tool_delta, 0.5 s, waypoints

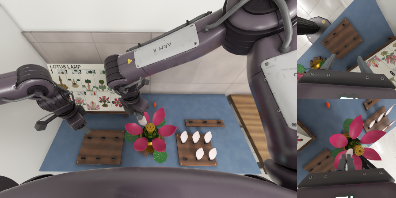R -41 487 250, 16 98 -10, 83 -19 -53, 6. L -296 509 217, 0 100 0, -68 0 73, 70. Base. Head 0 54. Camera 741, 0 81 58, 100 0 0

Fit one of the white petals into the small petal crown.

R499495529500500500495 L500500500 B500500500 E500500
